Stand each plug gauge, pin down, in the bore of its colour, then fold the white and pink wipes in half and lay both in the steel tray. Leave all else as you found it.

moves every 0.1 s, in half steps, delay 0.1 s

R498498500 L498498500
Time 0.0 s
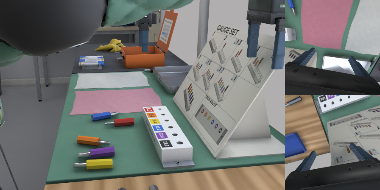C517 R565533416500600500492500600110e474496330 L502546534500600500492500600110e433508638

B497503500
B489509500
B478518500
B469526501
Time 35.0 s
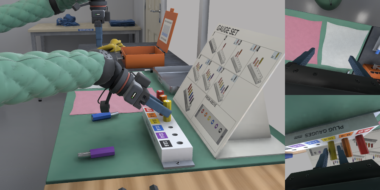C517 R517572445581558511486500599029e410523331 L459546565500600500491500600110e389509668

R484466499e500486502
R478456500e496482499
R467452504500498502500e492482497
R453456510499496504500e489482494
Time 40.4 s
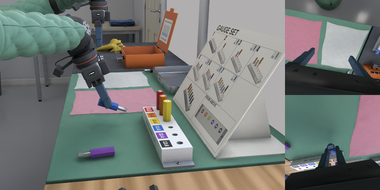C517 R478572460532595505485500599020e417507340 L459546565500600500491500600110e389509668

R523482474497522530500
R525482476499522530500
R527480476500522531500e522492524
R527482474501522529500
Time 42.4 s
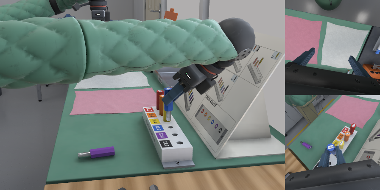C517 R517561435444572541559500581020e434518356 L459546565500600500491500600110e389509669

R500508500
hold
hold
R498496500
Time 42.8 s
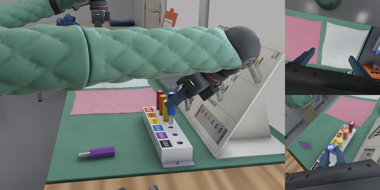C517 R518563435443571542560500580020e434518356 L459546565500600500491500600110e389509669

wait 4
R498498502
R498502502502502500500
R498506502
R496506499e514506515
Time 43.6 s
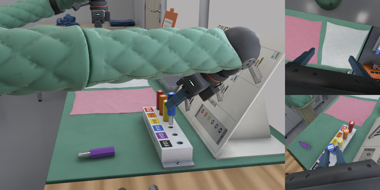C517 R518564435444570543560500580020e434519356 L459546565500600500491500600110e389509669

R498506502e513504517
R498506502500500500500
R498508500
R498508502
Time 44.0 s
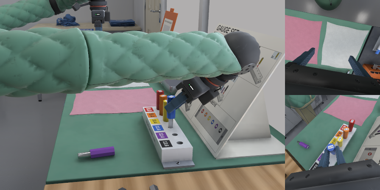C517 R518566435443570543560500580020e434519356 L459546565500600500491500600110e389509669

R498508502
R498506502
R496506499
R496508499
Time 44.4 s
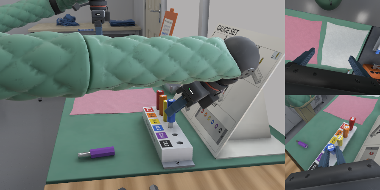C517 R518568435443570543560500580020e434520356 L459546565500600500491500600110e389509669

R498508500
R498506502
R498506502
R498506502
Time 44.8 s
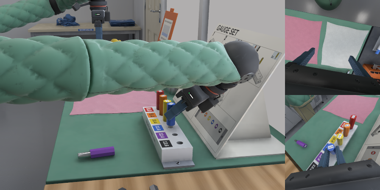C517 R518571435443570543560500580020e434521356 L459546565500600500491500600110e389509669

R498504500500500500510
R498500500500500500509
hold
R498496502
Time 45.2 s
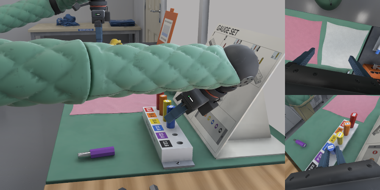C517 R518572435443570543560500580030e434522356 L459546565500600500491500600110e389509669

hold
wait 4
R500490498
R503480496
R507464493
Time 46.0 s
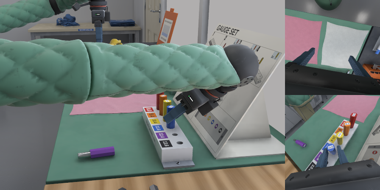C517 R518571435443570543560500580029e435521356 L459546565500600500491500600110e389509669

R508452489500498500500e514484523
R503448486500494500500
R492452486498490498500
R479468484497482495500
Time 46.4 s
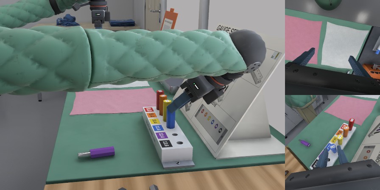C517 R519562432442570541558500582029e435517357 L459546565500600500491500600110e389509669

R465482479497474495503
R453498479497468495500
R447506478497466495506e497500495
R443512479497464493500e493492493
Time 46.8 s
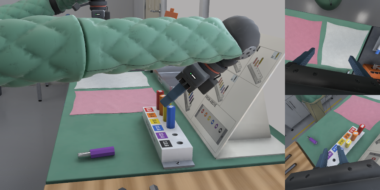C517 R512560428438573528540500591029e432515354 L459546565500600500491500600110e389509669

R443512479497464493505e489472494
R443514479499464494500e488454498
R445512480499464494503e487462496
R447514480499464494500
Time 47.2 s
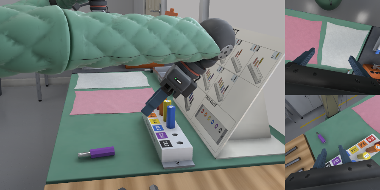C517 R500563423437577510515499599043e427507350 L459546565500600500491500600110e389509669

R445518480499464494500
R447518478499466494500
R447518480499466492500
R454516483501472494500e486504485
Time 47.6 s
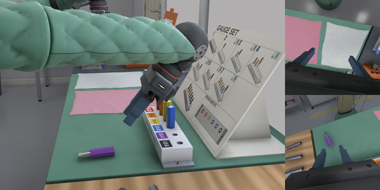C517 R488568419440580493488500599043e421509343 L459546565500600500491500600110e389509669

R462516487501476496500
R475512491500484498500
R485508495500490498500
R492504499
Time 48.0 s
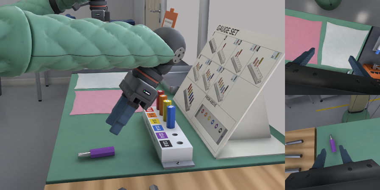C517 R482571416444582484473500596043e418509340 L459546565500600500491500600110e389509668

hold
hold
hold
R494506499
R490518498
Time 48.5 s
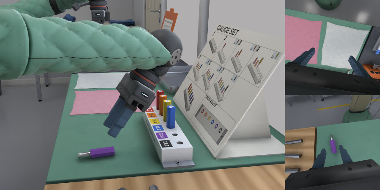C517 R481572416445582484472500596043e418510340 L459546565500600500491500600110e389509668

R484534497
R481544494
R481544494e506518501
R483536495e504512501
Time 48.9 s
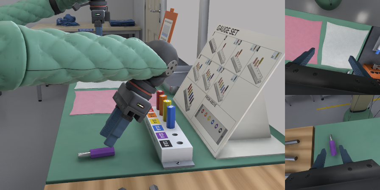C517 R478581415445582484472500596043e417513338 L459546565500600500491500600110e389509668

R488522498
R492512499
hold
R498500502
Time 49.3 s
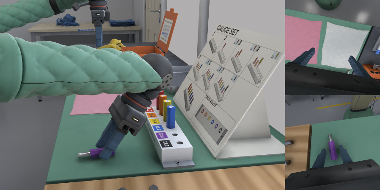C517 R476586414445582484472500596043e416514337 L459546565500600500491500600110e389509669

R498498502500500500460
R498496502500500500460
R498496500500500500460
R498496500500500500472
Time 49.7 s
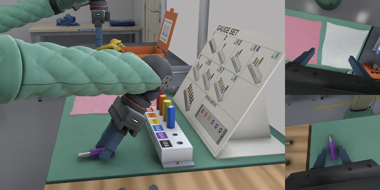C517 R476586414445582484472500596021e416514337 L459546565500600500491500600110e389509668

hold
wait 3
R500490502
R500484502500500498500
R504476503501500494500
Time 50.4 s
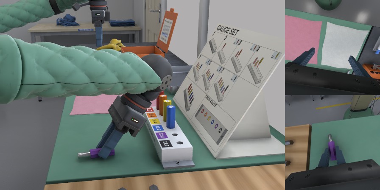C517 R476585414445582484472500596020e416514337 L459546565500600500491500600110e389509668

R509472504504502489500
R519470506506502479500
R525472507507502473500
R529476507508504469500e491492494
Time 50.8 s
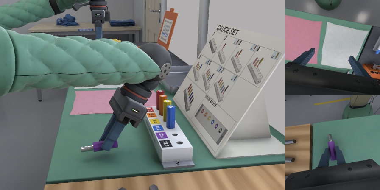C517 R479580415455588487473500596020e413513335 L459546565500600500491500600110e389509669

R535480510510504465500e486494489
R535480510511502463500e486498489
R533480510509502463500e484502487
R535480508509504463500e484502487
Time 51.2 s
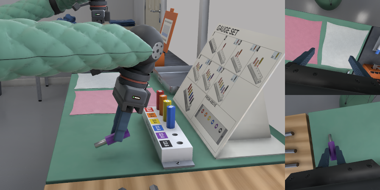C517 R487576417478598495475500597020e408511331 L459546565500600500491500600110e389509668

R535482508508504465500
R535480508509504463500
R535480510509504463500
R535480508509504463500
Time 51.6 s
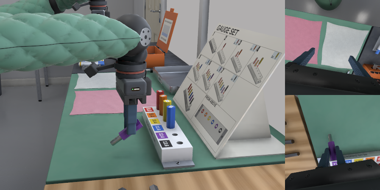C517 R495573419505600501478500598020e403513327 L459546565500600500491500600110e389509668

R535480508506502465500
R535478510507502463500
R535478508507504463500e489506492
R533478508509504463500e489506492
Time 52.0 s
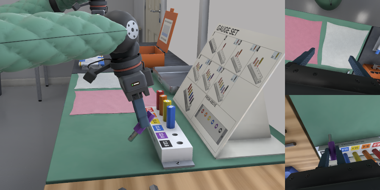C517 R503569420532595506480500598020e399514324 L459546565500600500491500600110e389509668

R533476508507504463500
R533478508507504463500
R533480508507502463500
R533478510507502463500
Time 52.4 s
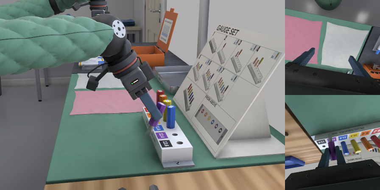C517 R511565422556582510483500599020e396517321 L459546565500600500491500600110e389509668

R533476508506504465500
R527482507504502466500
R523490506503502470500
R515498505504502478500
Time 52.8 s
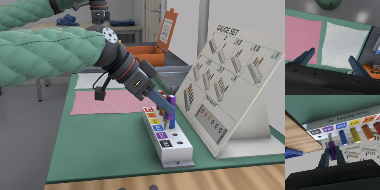C517 R518561423575565512485500599020e395521320 L459546565500600500491500600110e389509668

R509504504503502486500
R504506503e511502506
R500506502500500498500e509496506
R498502502e509498506
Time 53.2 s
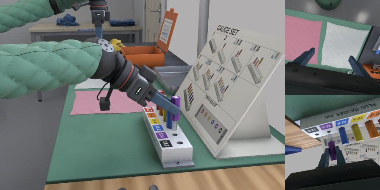C517 R520563424581558512486500599020e395522320 L459546565500600500491500600110e389509668

Re511504506
hold
hold
hold
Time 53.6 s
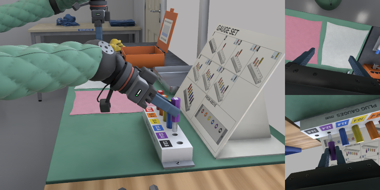C517 R520563424581558512486500599020e395522320 L459546565500600500491500600110e389508668

hold
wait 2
R498500502
R500504502498502498500
R500506502
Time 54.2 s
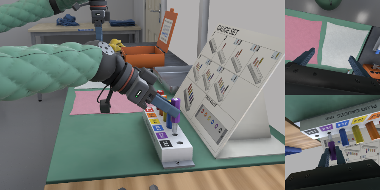C517 R520564424581557511486500599020e395522320 L459546565500600500491500600110e389508668

R498506502
R498506500
R498506500
R498506502
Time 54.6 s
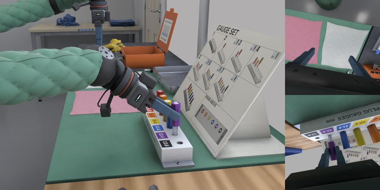C517 R520567424581557511486500599020e395523321 L459546565500600500491500600110e389508668

R498506502
R498506502
R498506502
R498506502
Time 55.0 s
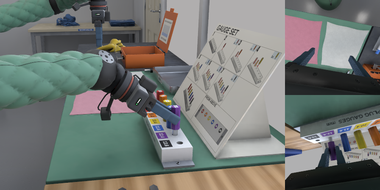C517 R520569424581557511486500599020e395524321 L459546565500600500491500600110e389508668

R498506502
R498506502
R498506502
R498506502
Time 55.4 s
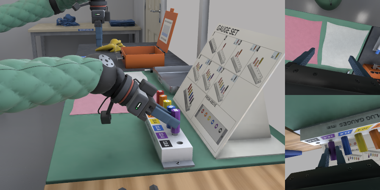C517 R520571424581557511486500599020e396525321 L459546565500600500491500600110e389508668

R498504502500500500510
R498500502500500500509
hold
hold
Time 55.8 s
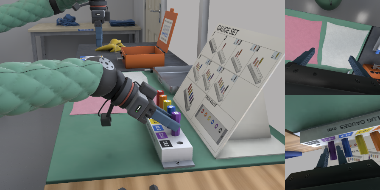C517 R520572424581557511486500599030e396525321 L459546565500600500491500600110e389508668

hold
hold
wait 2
R494488501 L504500509500500502500
R490478500 L515504517499500504500
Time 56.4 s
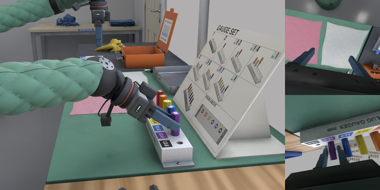C517 R520572424581557511486500599029e396525320 L459546565500600500491500600110e389509669

R484464499 L531510530497500506500
R478452496500500502500 L545514543496502509494
R474444485499500506500e481478490 L557520555496502513500
R473446471498500510500 L564524561495502515479
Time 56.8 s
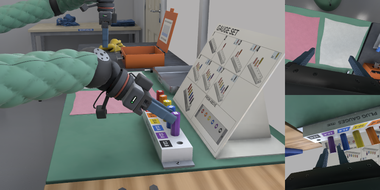C517 R517564423581558511486500599029e392522319 L467549572493600498492501600106e390512669

R472452452497500518500 L570526564495500515500
R475462436497500526503 L572526564496500513480e528514483
R476470420496500532500 L571528566496500513500
R477478414496500534510 L568526563496502513480
